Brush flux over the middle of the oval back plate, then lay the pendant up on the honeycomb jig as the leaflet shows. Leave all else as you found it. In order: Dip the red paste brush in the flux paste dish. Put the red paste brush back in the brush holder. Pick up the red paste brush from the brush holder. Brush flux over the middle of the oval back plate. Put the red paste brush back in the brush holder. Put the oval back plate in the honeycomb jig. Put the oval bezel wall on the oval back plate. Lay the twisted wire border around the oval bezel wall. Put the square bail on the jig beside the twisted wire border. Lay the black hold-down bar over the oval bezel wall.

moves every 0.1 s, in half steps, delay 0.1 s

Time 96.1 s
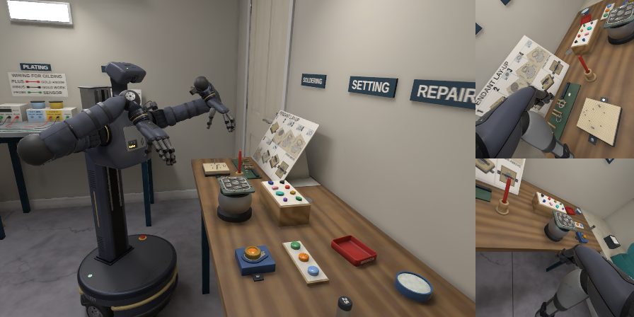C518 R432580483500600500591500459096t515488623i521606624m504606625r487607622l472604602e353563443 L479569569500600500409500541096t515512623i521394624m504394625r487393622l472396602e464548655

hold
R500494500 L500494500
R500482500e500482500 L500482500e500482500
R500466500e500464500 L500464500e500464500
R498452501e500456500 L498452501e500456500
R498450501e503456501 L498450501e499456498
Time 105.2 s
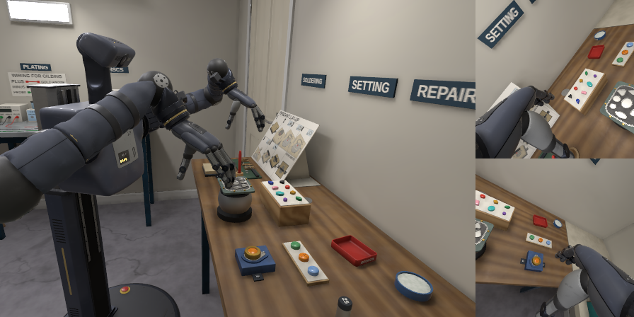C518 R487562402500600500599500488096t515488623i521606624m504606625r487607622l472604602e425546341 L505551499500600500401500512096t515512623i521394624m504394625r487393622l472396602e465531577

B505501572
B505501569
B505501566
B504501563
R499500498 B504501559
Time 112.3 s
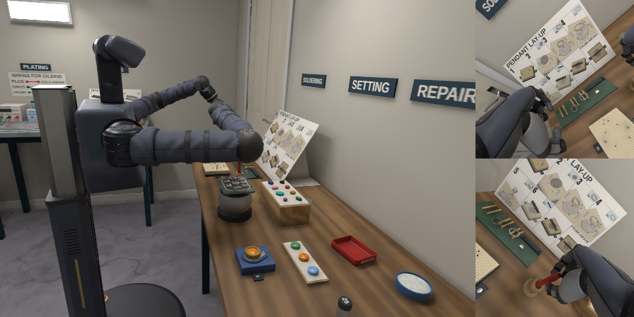C518 R504588520500600500591500542002t515534625i516559626m506543575r490540566l478539559e507552433 L484568575500600500401500484019t517477606i517430607m506457574r490460566l479461560e396544613

Rt500503500i500497500
Rt501504498i501495498m500500499
Rt501509497i502491496m500500497r500500497l501500498
Rt501511496i502489496
Rm500500497r500500497l501501497
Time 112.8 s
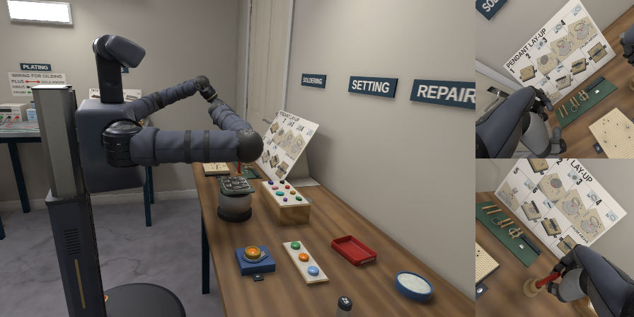C518 R504588520500600500591500542000t515535624i516557625m506543573r490540564l479539558e507552433 L484568575500600500401500484019t517477606i517430607m506457574r490460566l479461560e396544613

Rm500500497r500500497
Rm500500497l500500498
Rt501511497i501489496m500500497r500500497l500500498
Ri502489496m500500497l500500498
R500484500m500500497r500501497l500501498
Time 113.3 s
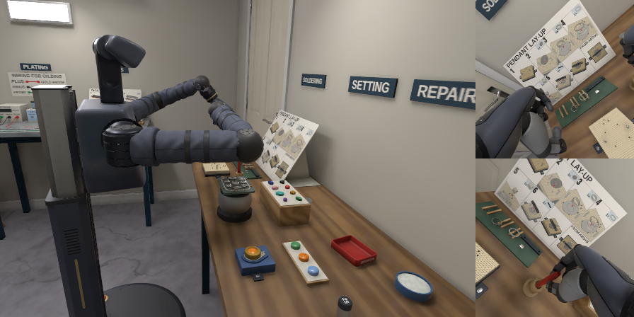C518 R504588520500600500591500542000t515536624i516557625m506544568r491540559l479540554e507552433 L484568575500600500401500484019t517477606i517430607m506457574r490460566l479461560e396544613

R500464500m500500497l500501498e498472501
R500442500
R499428498m500500497r499501498l500501498
R513432476500502500500
R534444445499502498500
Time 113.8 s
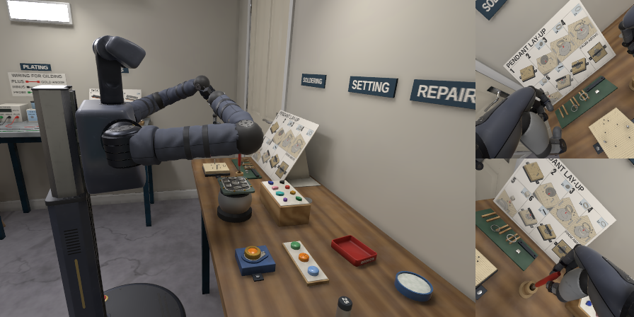C518 R504575519500600500591500542000t515536624i517557626m506544564r490541557l478541552e506544432 L484567575500600500401500484019t517477606i517430607m506457574r490460566l479461560e396545613

R551456418501504497500t502511496m500501499r500502499
R558466405501506497500
R560472401501506497500e485500400
R561476403501504497500e477500399
R561482403501504497500
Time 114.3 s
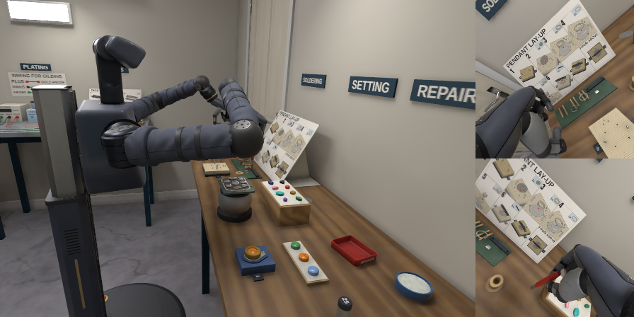C518 R519564495503600501593497537000t515536624i517557626m506545563r490543555l478542551e503543407 L484567574500600500401500484019t517477606i517430607m506457574r490460566l479461560e396544613

R562486400501506497500
R563490399501506497500
R563496399501506497500
R562500400501506497500
R562502400500506496500e459508438
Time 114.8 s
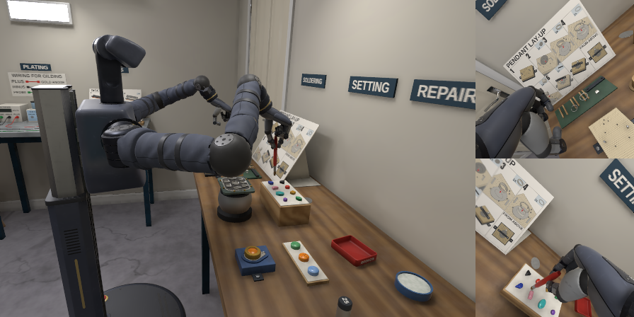C518 R537562468505600501594495533000t515536624i517557626m506545563r490543555l478542551e493548385 L484568575500600500401500484019t517477606i517430607m506457574r490460566l479461560e396544613

R562504400500506496500
R562506400501506497500
R562510400501506497500
R563514399501506497500
R562518400501504497500
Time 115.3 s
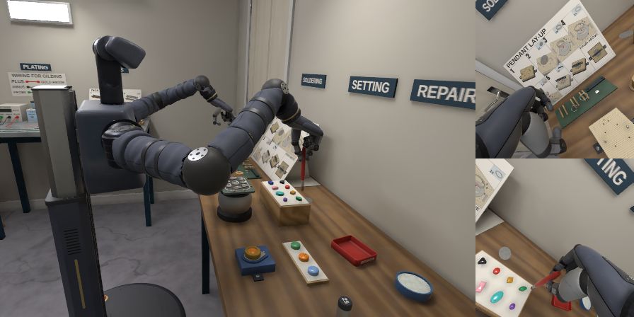C518 R554564440507600502596492527000t515536624i517557626m506545563r490543555l478542551e483551372 L484567575500600500401500484019t517477606i517430607m506457574r490460566l479461560e396545613

R560520401500504496500
R560522401500506496500e480500482
R561524403501506497500
R561524403502506496500
R561528403500506496500
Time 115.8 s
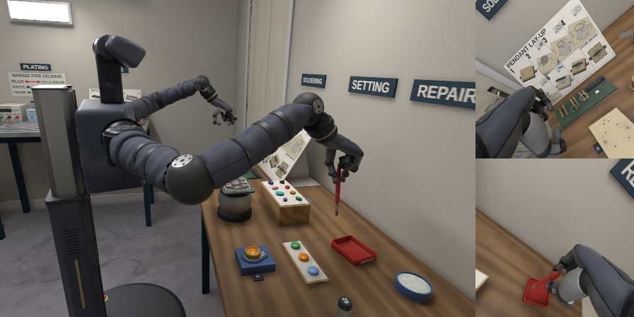C518 R572570413510600502597490523000t515536624i517557626m506545563r490543555l478542551e479553368 L484567574500600500401500484019t517477606i517430607m506457574r490460566l479461560e396544613

R561526403500506496500
R561526403500506496500
R558524410500506496500
R552522420
R541516436501504497500
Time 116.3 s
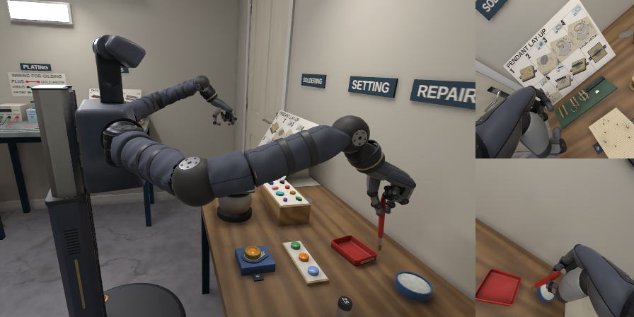C518 R588577386513599502598487518000t515536624i517557626m506545563r490543555l478542551e484554373 L484567574500600500401500484019t517477606i517430607m506457574r490460566l479461560e396544613

R528510458
R515504479
R506500494t503511497
hold
hold
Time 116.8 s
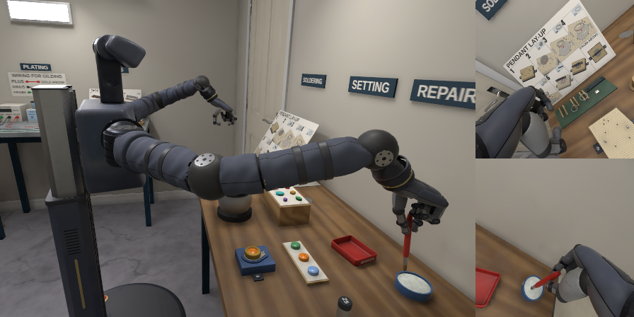C518 R594579378514599502598486517000t516536624i517557625m506545563r490543555l478542551e488554377 L484568575500600500401500484019t517477606i517430607m506457574r490460566l479461560e396544613

R509512492
R520522486
R521524488t498505498
R515522491t498498502i499502502m500499512r500497511l501497509
R506514494t498500502i499501502
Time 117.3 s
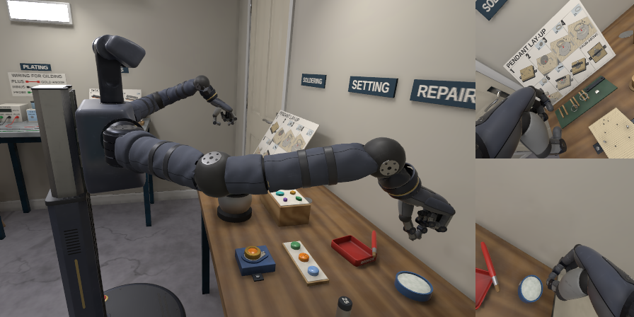C518 R598584375513599502598486516000t516540624i517552625m506544565r490542558l479540553e492554383 L485568575500600500401500484019t517477606i517430607m506457574r490460566l479461560e396544613

Rt499502501i500498501
R500500500t499503499m500500502r500500502
Rt500508497i501492497m500500499r500500499l500501499
Rt501511496i502489496m500500497r500500497l501500497
Rt501506498i501495498m500500497r500500497l501500497
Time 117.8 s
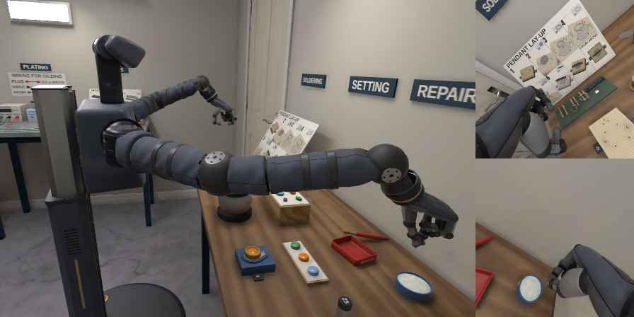C518 R598585375514599502598486516000t515541624i517552626m506544573r490540565l479539559e492554383 L484567575500600500401500484019t517477606i517430607m506457574r490460566l479461560e396544613

Rm500500497r500500497l500500497
Rt500504499m500500497r500500497
Rm500500497r500501498l500501499
Ri501495499l500501499
hold
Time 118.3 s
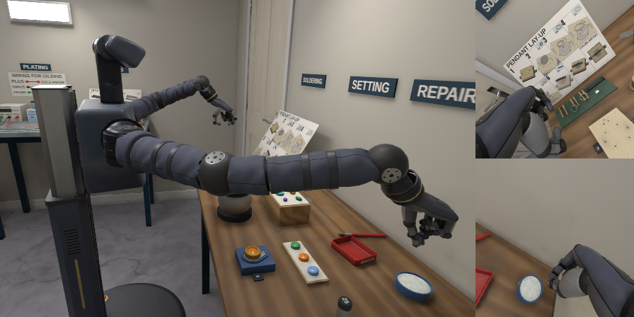C518 R598585375514599502598486516000t515541624i517552626m506544568r490541561l479540555e492554383 L484568575500600500401500484019t517477606i517430607m506457574r490460566l479461560e396544613

R499500503500498500500t500504498
R498504513496490498500t500499499i499500500m500500502r500500501l500500501
R498510527493480497500t500491500i498512501m500500504r500500502l500500502
R494516545490468494500t500486500i498519501m500500506r500498503
R493522562488456491500i499514499r500499503l500500502
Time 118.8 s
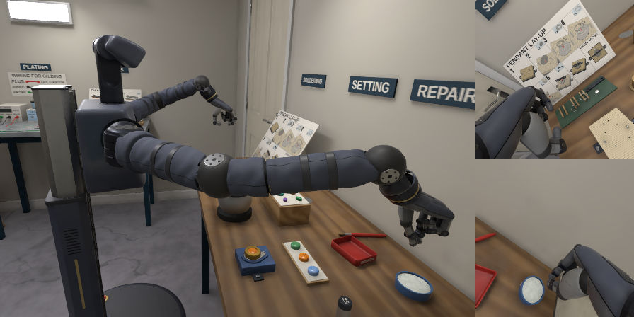C518 R598587381516599500594485532004t515533624i516561628m506544572r490540563l478540557e491556381 L484567575500600500401500484019t517477606i517430607m506457574r490460566l479461560e396544613

R493526570486450492500
R493526574485448490500r500500502l500500502
R494526576485448490500r500500502
R492528572483448491500
R491526575485446490500l501499501
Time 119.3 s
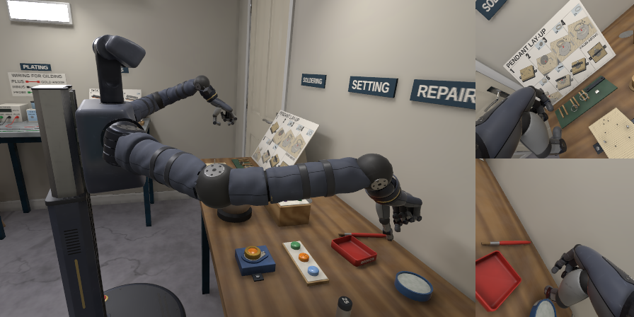C518 R596594399525597496569485571015t515526624i515568625m506544574r490540566l478540559e492562383 L484567575500600500401500484019t517477606i517430607m506457574r490460566l479461560e396544613

R491526575485446490500t500501500
R492526572485448490500
R494526571483448491500
R493526570486450492500e522500541
R494522564487456494500
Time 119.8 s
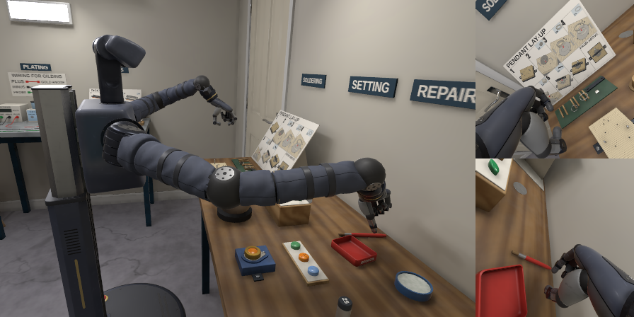C518 R594601419536593497524494597014t515527624i515568625m506544574r490540566l479539560e497564393 L484567574500600500401500484019t517477606i517430607m506457574r490460566l479461560e396544613

R494516545490468494500
R496510528493478497500
R497504511496488498500
hold
R500500500
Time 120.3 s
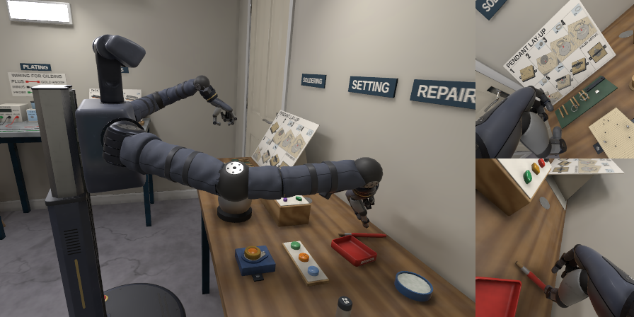C518 R594604428541591499501500600014t515527624i515568625m506544574r490540566l479539560e500565398 L484568575500600500401500484019t517477606i517430607m506457574r490460566l479461560e396544613

hold
R500502500
R502514499
R504528500
R506532499
R503530498
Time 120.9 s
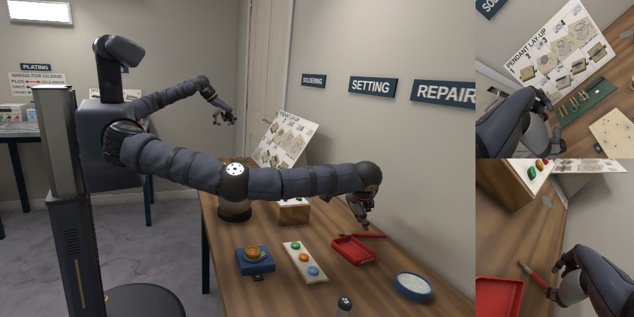C518 R594608428541591499501500600014t515527624i515568625m506544574r490540566l479539560e500566400 L484567575500600500401500484019t517477606i517430607m506457574r490460566l479461560e396544613

R502524499
R501518502
R500516500
R500516500
R500510500
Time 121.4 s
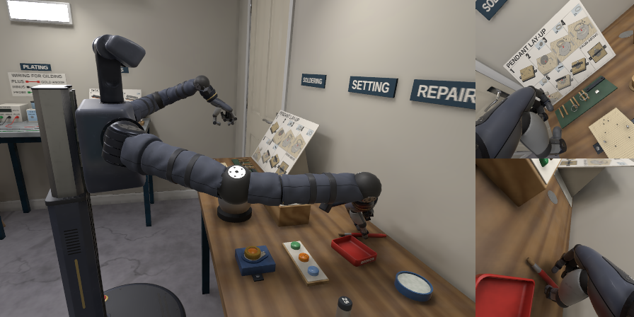C518 R595615428541591499501500600014t515527624i516567625m506544574r490540566l479539560e500568401 L484568575500600500401500484019t517477606i517430607m506457574r490460566l479461560e396544613

hold
Rt501503500i500499500r500501499
Rt501507499i501494499m500500498r500501498l500500498
Rt501511497i501489497m500500497r500500497l500500497
Rt501510497m500500497r500500497
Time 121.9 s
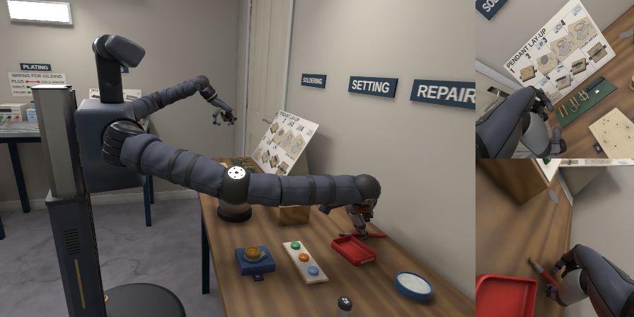C518 R595615428541591499501500600005t515533623i516562624m506544572r490540564l479539558e500568401 L484568575500600500401500484019t517477606i517430607m506457574r490460566l479461560e396544613

R499496498t501507498i501493498m500500497r500500497l501500497
R500486500m500500497r500500497
R497478502t500501500i500500501m500500497r500500497l501501498
R491478505t500498501i499502501m500500497r500500497l500500498
R489480504t500499501m500500497r499501498l500501498
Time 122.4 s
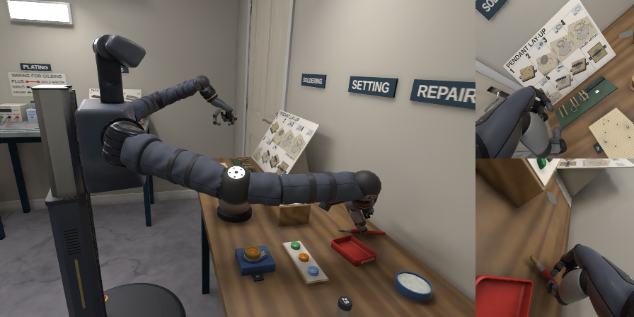C518 R594611429541591499501500600001t515535623i516559624m507544567r491540559l479540554e500568399 L484568575500600500401500484019t517477606i517430607m506457574r490460566l479461560e396544613

R490480506t500500501i500499500
R493488504t500503500i500498500r499502499l500501499
Rt500502501i500500501m500500508r500500507l500499506
Ri500500501
Rt500502501i500499501l500499505
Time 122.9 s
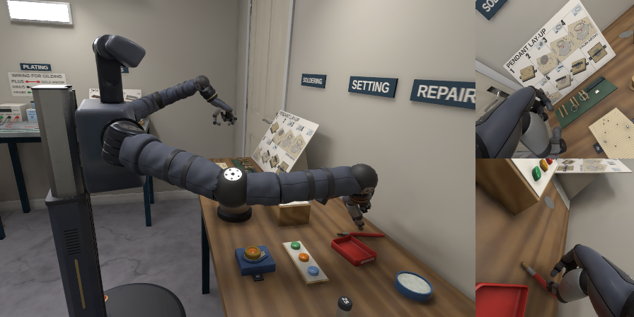C518 R593609429541591499501500600000t515537624i516559625m507543572r490540564l479539558e499568396 L484568575500600500401500484019t517477606i517430607m506457574r490460566l479461560e396544613

Rt500504500i500497500r500500502
Ri500496500
Rt499504500i500496500
Rt499491500i499506500
R503502498500502500500t500486500i499511500
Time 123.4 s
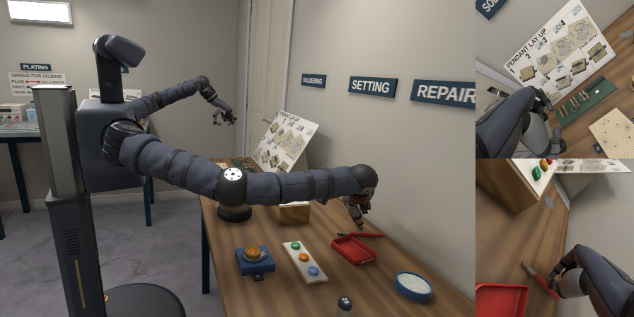C518 R593609429541591499501500600000t515539624i516556625m507544574r490540566l478539559e499568396 L484568575500600500401500484019t517477606i517430607m506457574r490460566l479461560e396544613

R507504496500504500500
R509504495
R507506496
R503510498
R500514500
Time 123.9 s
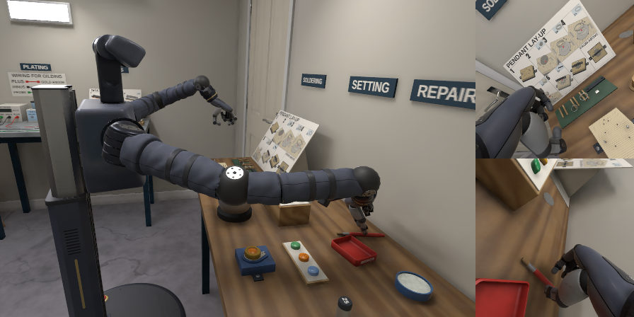C518 R594611428541591499503500600013t515527624i515566625m507544574r490540566l478539559e500568399 L484568575500600500401500484019t517477606i517430607m506457574r490460566l479461560e396544613

R500516500
R500516500
R500516500
R500512500
R500506500
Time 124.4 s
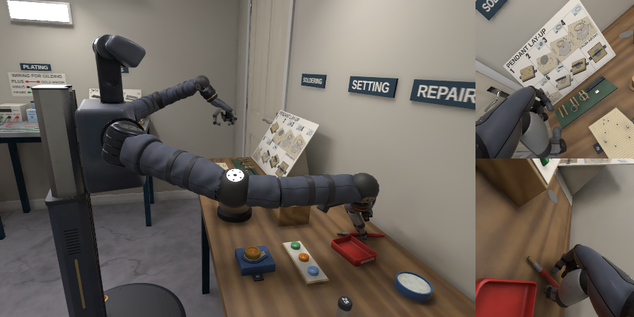C518 R594615428541591499503500600013t515527624i515566625m507544574r490540566l478539559e499569399 L484567575500600500401500484019t517477606i517430607m506457574r490460566l479461560e396544613

hold
Rt500505500i500496500
hold
Rt500505500i500495500
Rt500504500i501494500
Rt500504500i501494500
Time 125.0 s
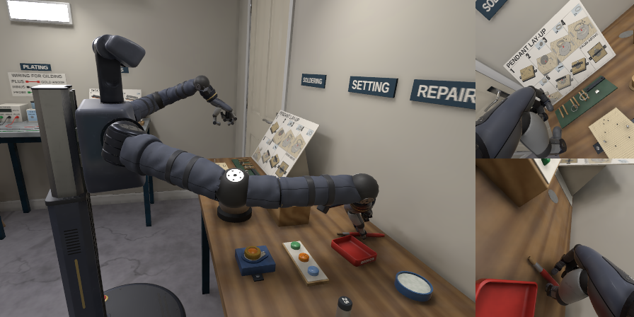C518 R594615429541591499503500600007t515532624i515563626m507544574r490540566l478539559e499569399 L484568575500600500401500484019t517477606i517430607m506457574r490460566l479461560e396544613

Rt500504500i501493500
Rt500504500i501493499
Rt500504500i501492499
Rt500503499i501493498
Rt501509497i502488496m500500498r500500498l501500498
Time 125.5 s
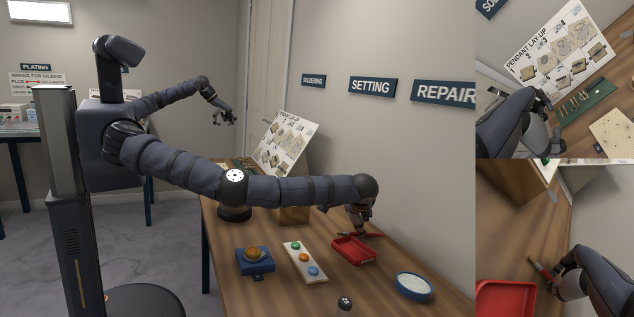C518 R594614429541591499503500600001t515535625i516558627m507544574r490540566l478539559e499569399 L484567575500600500401500484019t517477606i517430607m506457574r490460566l479461560e396544613

Rt502514494i503484493m500500497r500500497
Ri503485494m500500497r500500497l501500497
Rt502515495i503484494m500500497r500500497
R499504498t501515495m500500497r500500497l501500498
Rm500500497r500500497l500500498
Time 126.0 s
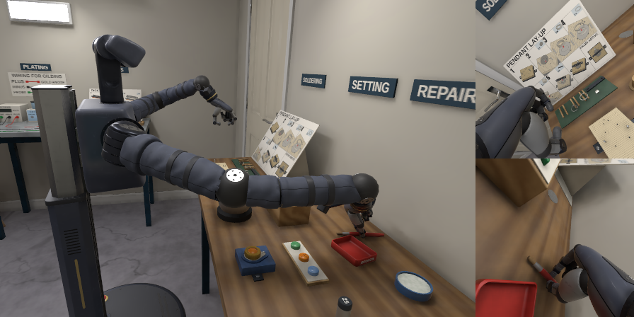C518 R594614429541591499503500600000t515536624i516557626m507544570r490540562l479539556e499569399 L484567575500600500401500484019t517477606i517430607m506457574r490460566l479461560e396544613

hold
Rm500500497r500500497l500500498
hold
Rt502515495m500500497r500501498l500501498
R499502498
R499496498m500501497r500501499l500501499
R497486499
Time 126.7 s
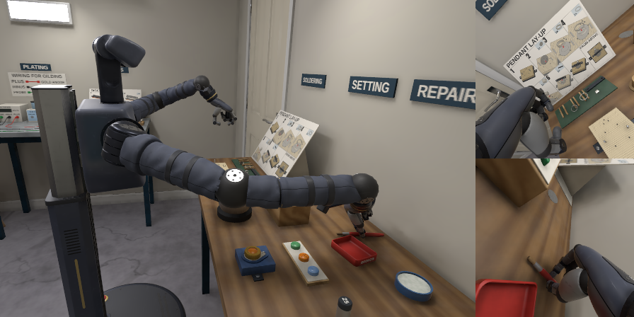C518 R594614428541591499503500600000t515536624i517557626m507545563r490541557l478540552e499569399 L484568575500600500401500484019t517477606i517430607m506457574r490460566l479461560e396544613

R494478506t501512497i501488496r499501499l500501499
R488476512500502500500t501507498i501492498
R487478517500510500500m500500501r499501500l500501500
R487484522500520500500m500499502
R489492525500534500500i501492497l501500501
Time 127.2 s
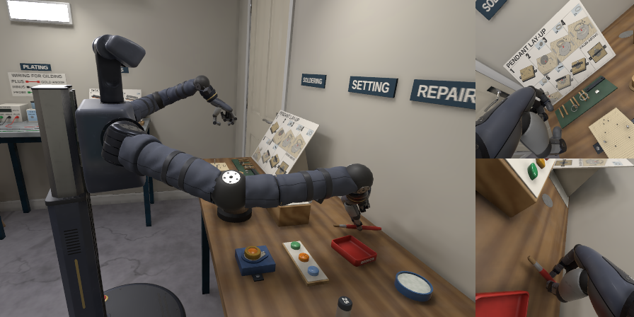C518 R592609432540591495511500599000t515536624i517557626m507545563r489542557l478542552e496569393 L484567575500600500401500484019t517477606i517430607m506457574r490460566l479461560e396544613

R491500528500544500500r500500501
R492500530502546499500
R492500530503546501500
R494500529501546502500e498488497
R494500529500546500500
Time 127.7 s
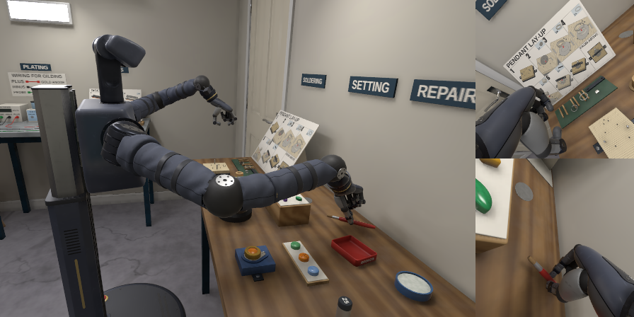C518 R589609440533591477555501583000t515535624i516557626m507544564r490542558l478541552e494568388 L484567574500600500401500484019t517477606i517430607m506457574r490460566l479461560e396544613

R494498529502546499500t501509497i501491497
R494500529502546499500t502508498i501493498
R496500528500548500500t501508498
R496500528500548500500
R494500529500546500500i501491497
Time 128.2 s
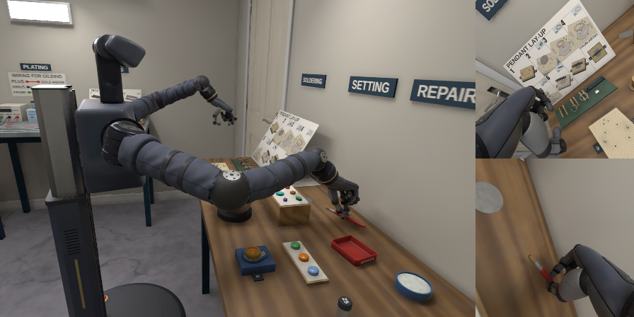C518 R587609447521592465586500551000t516536624i516557626m507544564r490542558l478541552e498569395 L484568575500600500401500484019t517477606i517430607m506457574r490460566l479461560e396544613

R495500526500544500500i501490497r500501499
R496502521500540500500t501507498i501492498
R498506515500530500500
R499514510498516501500
R499520503
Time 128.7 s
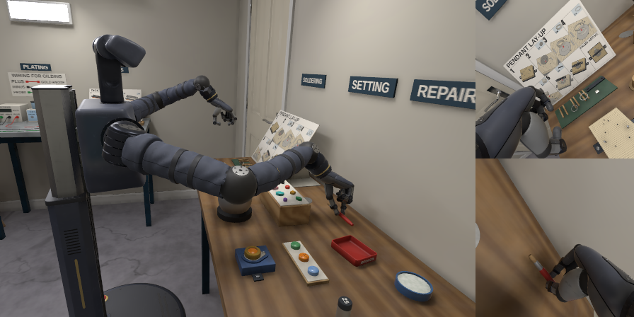C518 R586611452510592461596500526000t516536624i516557626m507544564r490543557l479541552e502570406 L484568575500600500401500484019t517477606i517430607m506457574r490460566l479461560e396544613

R498524501m500500501r500500501
R500520500
R500510500
Rt500505498i501495498
Rt500501500i500499500
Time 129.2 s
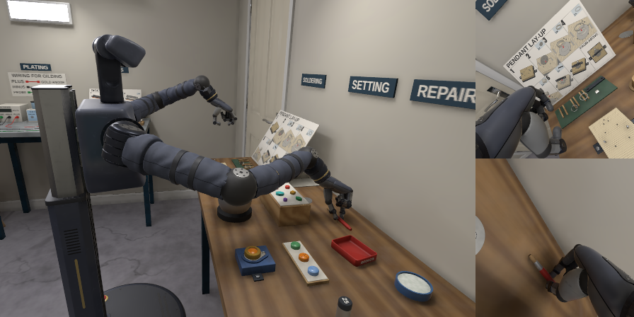C518 R586614452510591461597500526000t516536624i516557626m507544565r490543558l479541552e501572406 L484567575500600500401500484019t517477606i517430607m506457574r490460566l479461560e396544613

Rt500499500i500501500
Rt500498500i500502500
Rt501496500i500503500
Rt500495500i499507500l500500501
Rt500492500i499510499m500500502r500498503l500498503
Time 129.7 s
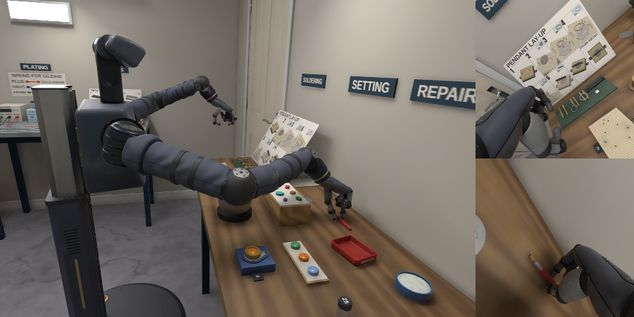C518 R586614452510591461596501526008t516530624i515563626m507544566r490543558l478541553e501572406 L484568575500600500401500484019t517477606i517430607m506457574r490460566l479461560e396544613

Rt499495500i499510499m499501504r500498504
Ri500504499m499499506r500500504l500499502
Ri500499500m500499505r500501503l500500502
R500494500m500499504r500500502
R499480498r500500502l501500502
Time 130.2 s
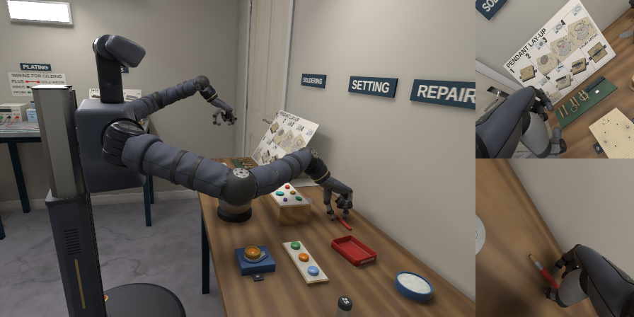C518 R586614452510591461596501526014t515526624i515568626m506543572r490542564l478540557e501571406 L484568575500600500401500484019t517477606i517430607m506457574r490460566l479461560e396544613

R501468495507500500500t500501500m500500502
R504474488525500506500r500499501l500500502e494486474
R505484481542500512500r500499501l500500502
R506490475550500514500
R507494473555500514500
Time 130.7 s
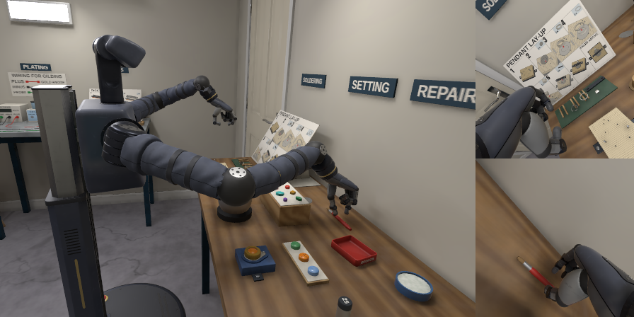C518 R587609449503599487596501526013t515527624i515567626m506543574r490541565l478539559e499570399 L484568575500600500401500484019t517477606i517430607m506457574r490460566l479461560e396544613

R507494473555500514500r500500501
R506494475555500514500
R506496475555500514500
R507500473553500515500
R507500473553500515500
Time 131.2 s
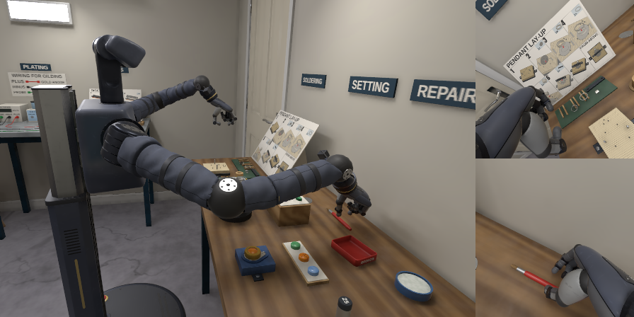C518 R588607443488590543596500527013t515527624i515567626m506543574r490540566l478540560e495574393 L484567575500600500401500484019t517477606i517430607m506457574r490460566l479461560e396544613

R506500478552500513500
R505500481547500512500
R503502486536500509500
R501502495517500506500
R500500500
